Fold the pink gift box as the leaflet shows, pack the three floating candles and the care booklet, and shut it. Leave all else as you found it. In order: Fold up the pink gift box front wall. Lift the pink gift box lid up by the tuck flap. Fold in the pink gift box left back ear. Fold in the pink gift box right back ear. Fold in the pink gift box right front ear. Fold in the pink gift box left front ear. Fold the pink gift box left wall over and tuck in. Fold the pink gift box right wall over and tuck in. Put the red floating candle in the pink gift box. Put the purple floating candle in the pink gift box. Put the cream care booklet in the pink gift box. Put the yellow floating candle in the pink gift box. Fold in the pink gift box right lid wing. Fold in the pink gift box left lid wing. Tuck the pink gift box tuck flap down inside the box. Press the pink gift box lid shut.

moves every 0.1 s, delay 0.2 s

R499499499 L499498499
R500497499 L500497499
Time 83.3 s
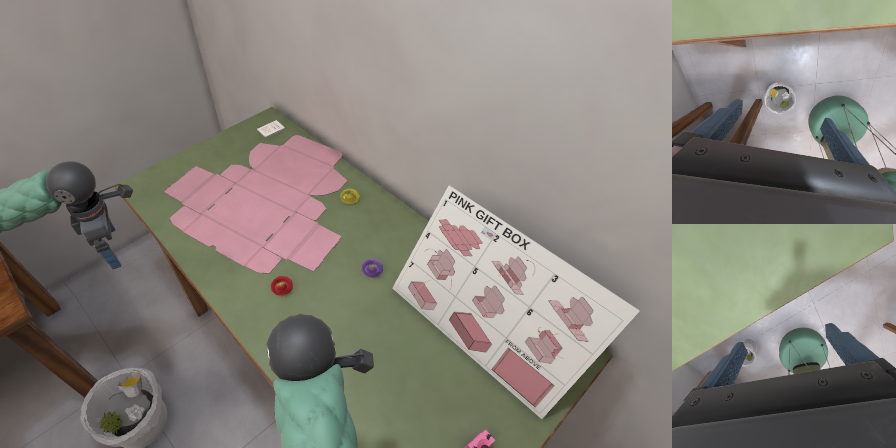C549 R485690314500600500540500409110e501651190 L360713418500600500540500409110e244704404

R500494498e500498505 L500494499e502494502
R500489498e500493504 L500489498e502489502
R499485498e500488505 L499484498e502484501
R499481499e501485505 L499481498e502480502
R499477499e500481506 L500477499e503477502
R499474499e500479505 L500473499e504476503
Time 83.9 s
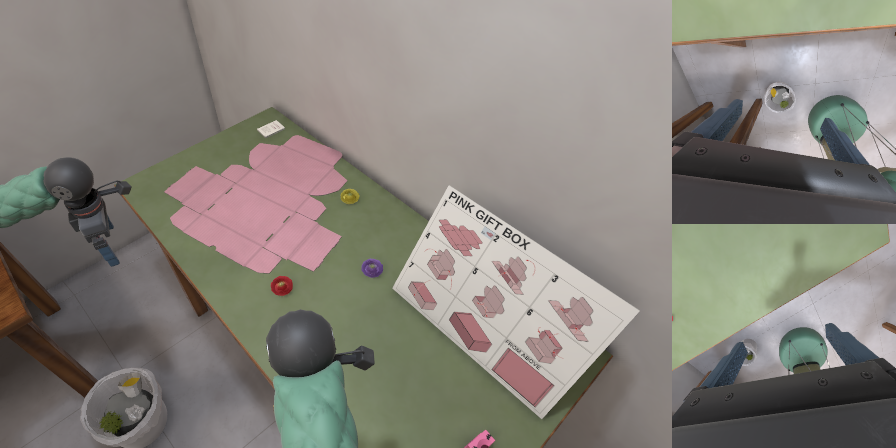C549 R485685314500600500540500409110e501646190 L360708418500600500540500409110e244699404

R500471498e500477505 L500470499e504475503
R500472498e500478505 L499472499e503474503
R499475498e500480505 L499475499e502476502
R499479499e500482506 L499478498e502477502
R499480499e500483506 L500479498e502479502
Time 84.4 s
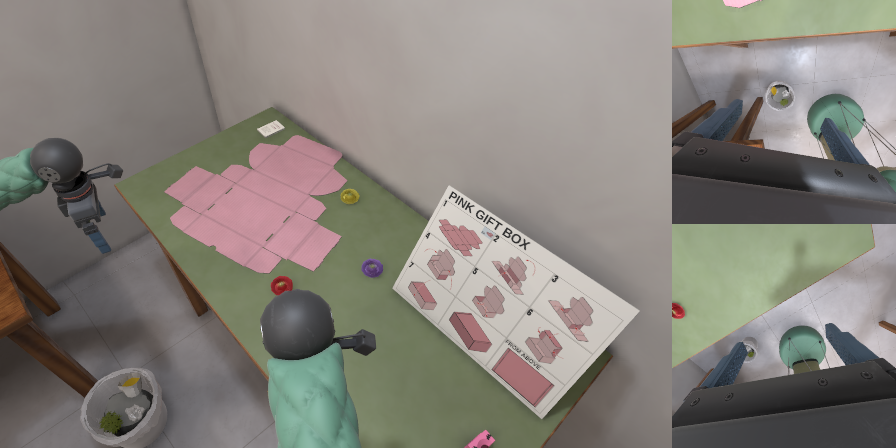C549 R485672314500600500540500409110e501634190 L360695418500600500540500409110e245688404

R500480499e500484505 L500480499e502479502
R500479499e500483505 L500479499e503480502
R499479498e501483505 L499479498e502480502
R499477498e501481505 L499476498e502477502
R499477498e501480505 L499477499e502475502
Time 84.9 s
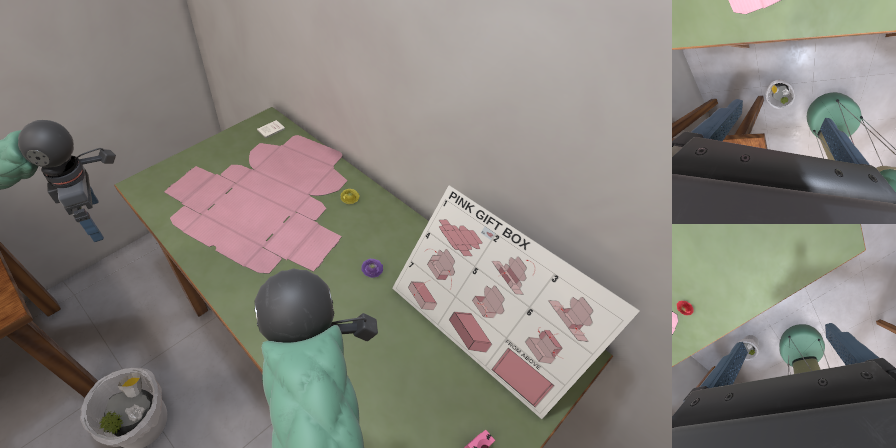C549 R485663315500600500540500409110e501624190 L361686418500600500540500409110e245678404

R499477499e500480506 L499477499e502475502
R500477499e500480506 L500477499e503476502
R500476498e500480506 L500476498e503476502
R500475498e500479505 L500474498e503474502
R499477498e500480506 L499476498e502475502
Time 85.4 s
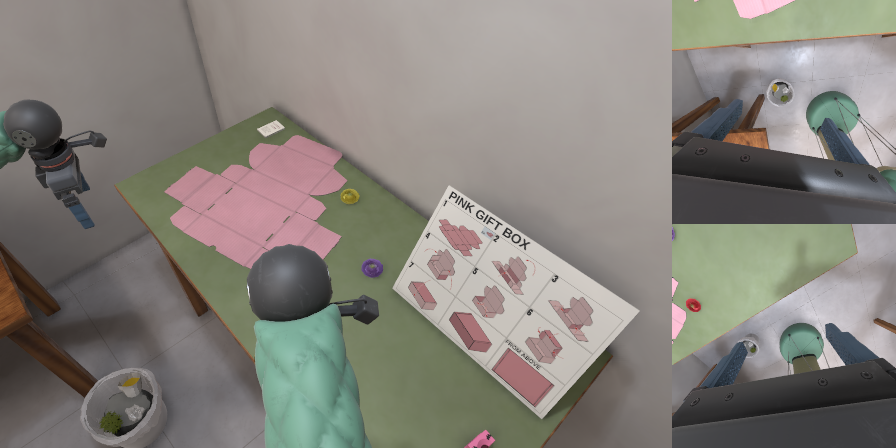C549 R485651315500600500540500409110e501612190 L361674418500600500540500409110e245666404

R499479498e500482506 L499478498e502477502
R499478499e500482506 L499478499e503478502
R499478499e500482506 L500478499e503478502
R499477499e500482506 L500477499e503477502
R499479498e501483506 L499479498e503477502
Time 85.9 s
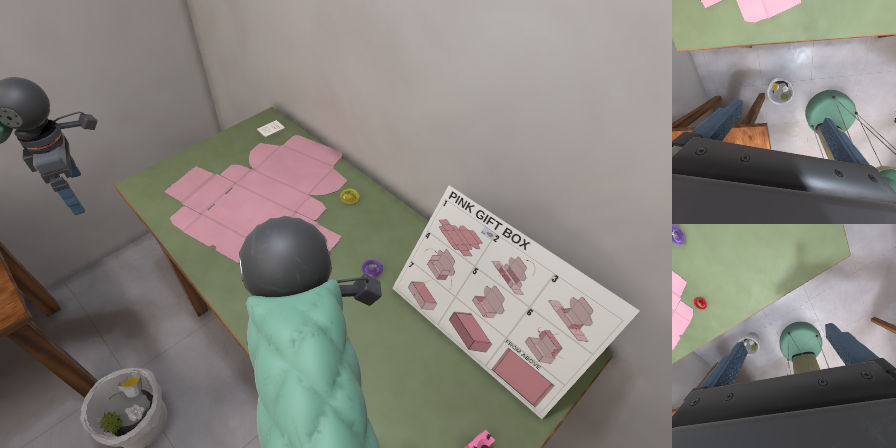C549 R485640315500600500540500409110e501602190 L360663418500600500540500409110e245656404

R500478498e501481506 L499478498e502476502
R500476498e500479506 L499475498e503475502
R499475498e500479506 L500475498e503475503
R499476498e500480506 L499476499e503475503
R499478498e500481506 L500477499e503476502
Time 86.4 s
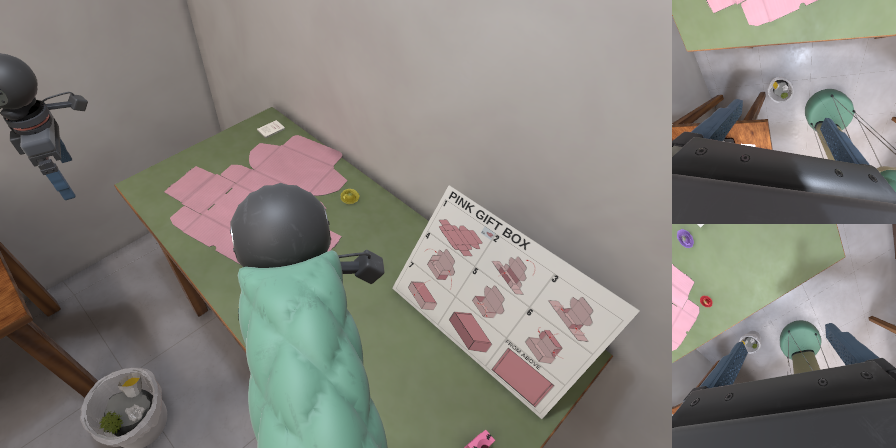C549 R485629315500600500540500409110e501590190 L360652418500600500540500409110e245644404

R499480498e501482506 L499480498e502477502
R499483499e501483506 L500482498e501476501
R500488498e501489506 L499487498e501482501
R500492498e500495506 L499491499e503489501
hold
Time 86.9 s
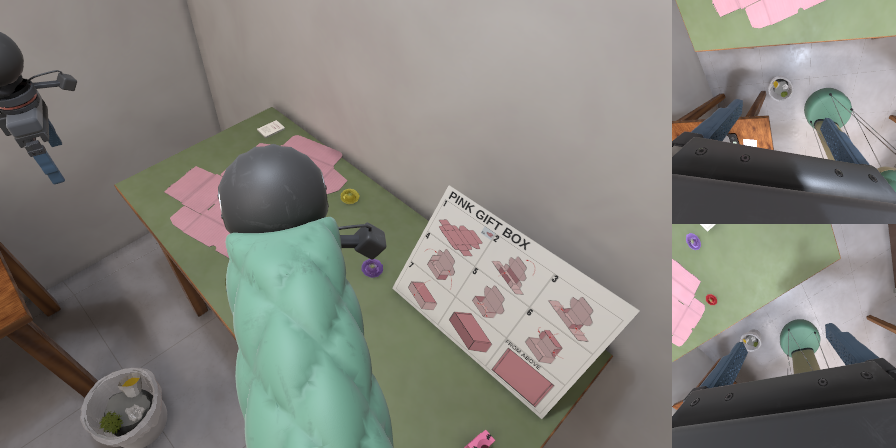C549 R485620315500600500540500409110e501581190 L361643418500600500540500409110e244634404

hold
hold
L500497498
hold
hold
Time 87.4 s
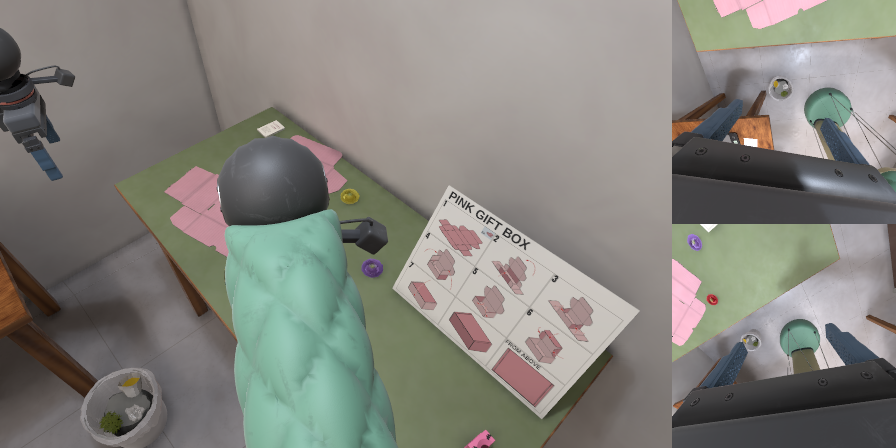C549 R485619315500600500540500409110e501580190 L360642418500600500540500409110e244633404

B503500503
B507500507
B512500512
B516500516
B520500520
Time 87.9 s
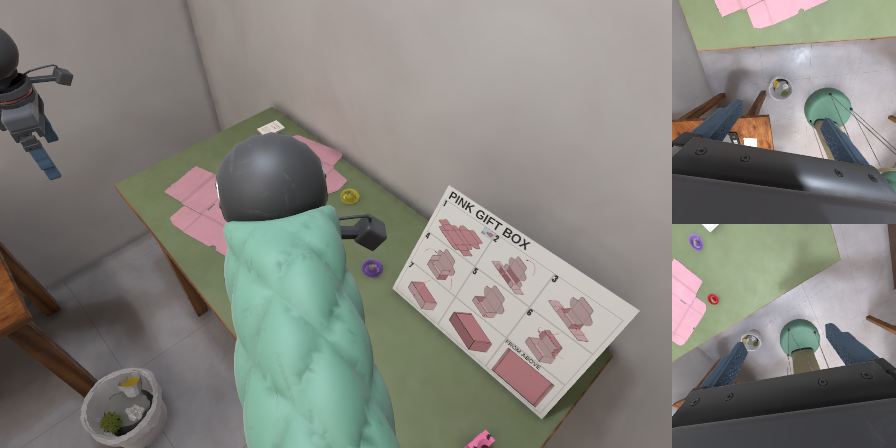C549 R485618317500600500542500409110e504580194 L359641419500600500542500409110e244633403

B524500523
B528500527
B531500531
B533500534
B536500537
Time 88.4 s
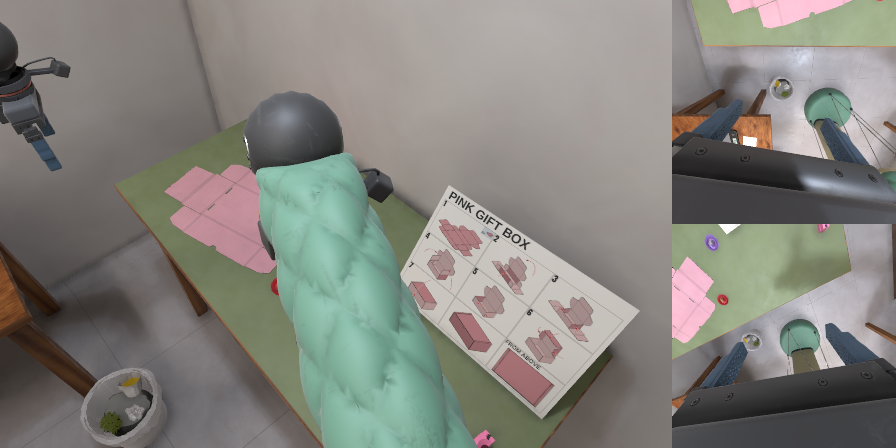C549 R489619334500600500549500413110e518580214 L355642426500600500549500413110e240633400

B539500539
B541500541
B542501542
B542501542
B545501544
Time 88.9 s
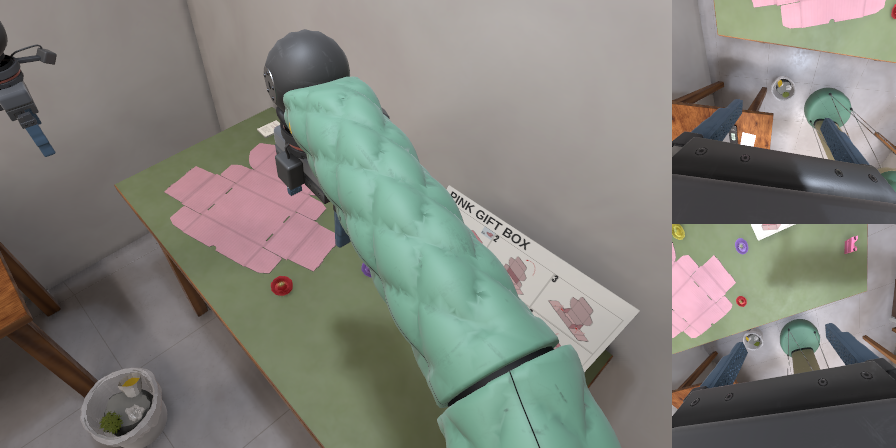C549 R491619363500600500560500420110e536580249 L346642436500600500560500420110e236633395

B543500544
B543500543
B543501543
B541501541
B539501540
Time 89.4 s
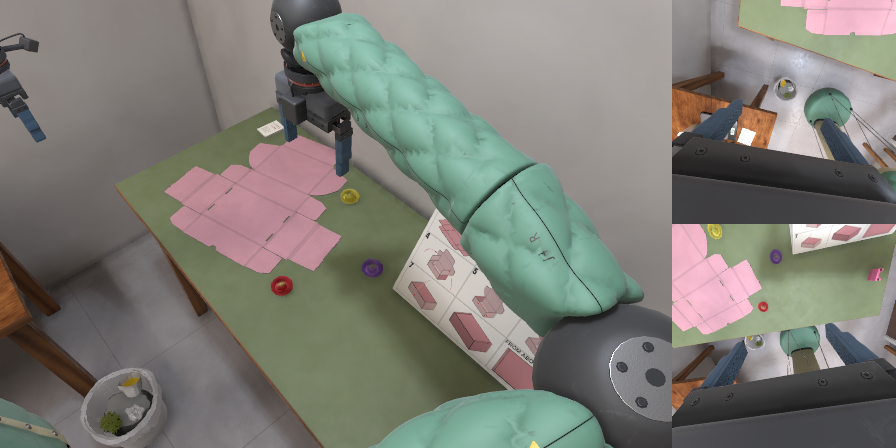C549 R488619396500600500572500430110e551580291 L334642446500600500572500430110e231633388

B538500539
B535500535
B532500532
B529500529
B525500525
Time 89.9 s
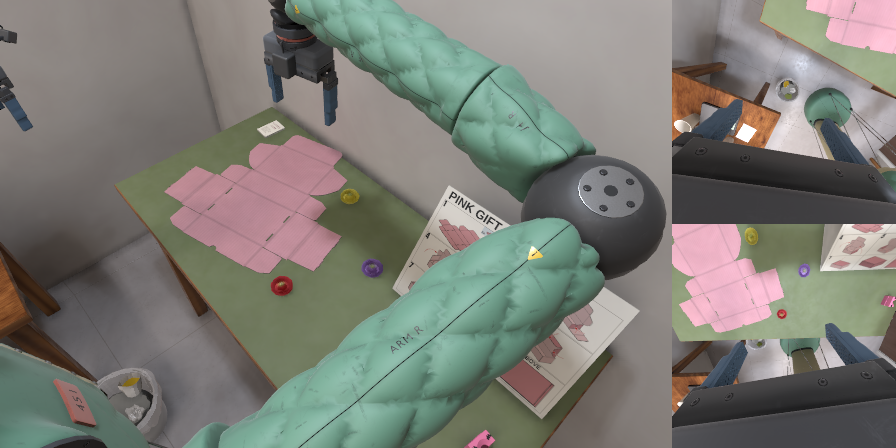C549 R481619427500600500581500442110e558580327 L321642454500600500581500442110e228633382

B522500521
B518500518
B514500514
B509500510
B505500505
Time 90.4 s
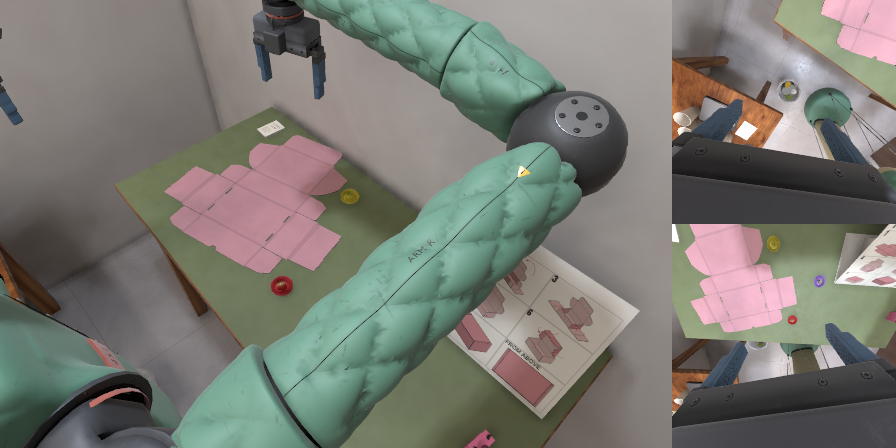C549 R476619441500600500585500447110e560580348 L315642456500600500585500447110e227634378

hold
hold
hold
hold
hold
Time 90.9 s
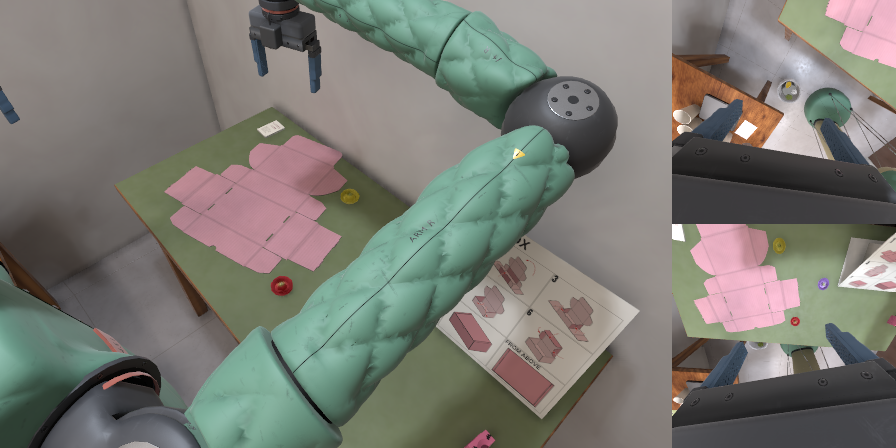C549 R475618443500600500586500449110e560580351 L313641457500600500586500449110e227633378

hold
hold
L501499498
L501500498
L501501499500500499500
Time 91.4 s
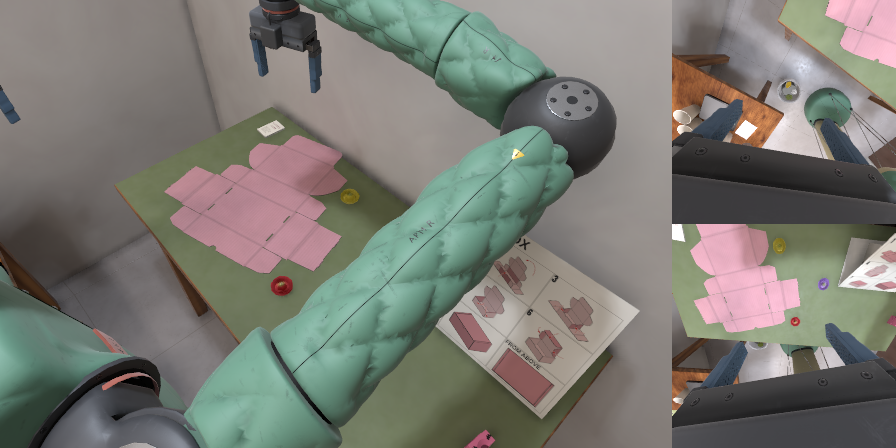C549 R475619444500600500586500449110e560580351 L314642457500600500586500448110e227633378

L501501500
L502501501e502502506
L502502501500499499500e504503508
L503503501e503503507
L503504500499500499500e502501506
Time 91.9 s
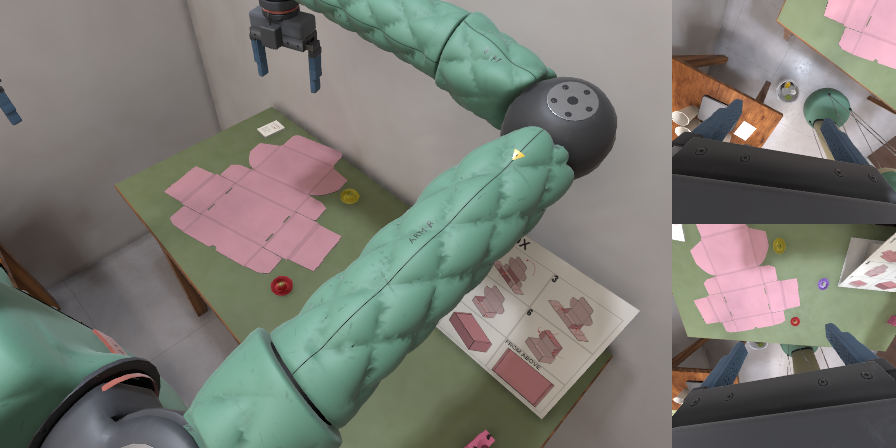C549 R475619444500600500586500448110e560580351 L314643458501600500586499449110e227635379

L503504501499500499500e502501506
L503505501499499498500e502502505
L504506502e503503507
L504507502500500498500e503504506
L505507503500500498500e503504506
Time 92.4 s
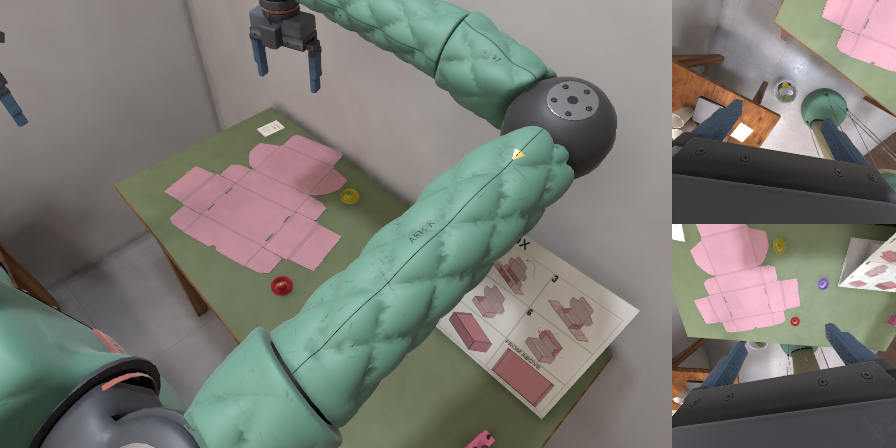C549 R475619444500600500586500449110e560580351 L315646459504600498586496450110e228637379

L505508503499499498500e504504508
L505508503499499498500e503504507
L506509503499500498500e503505507
L507509503499500498500e503505507
L508510504499499498500e504506509
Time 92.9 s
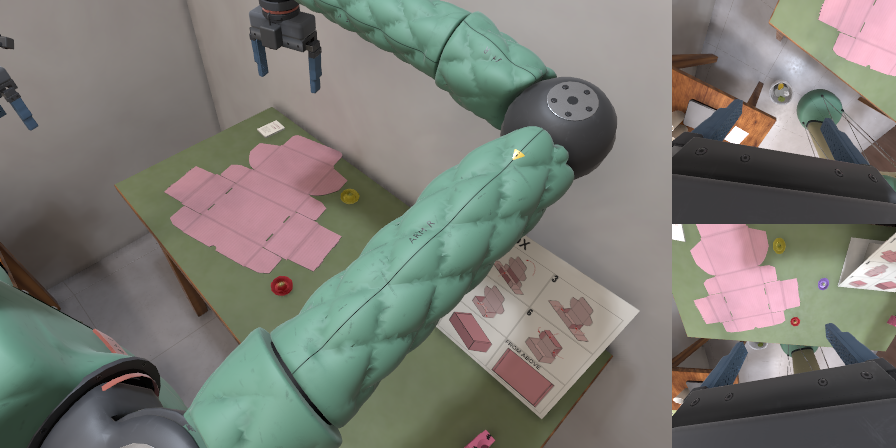C549 R475619444500600500586500449110e560580351 L318651461507600496587492451110e229641381

L508510504499499498500e504506509
L508511504499500497500e505506509
L509512504499500497500e505506509
L510512505499500497500e505505510
L510512505499499498500e505506510
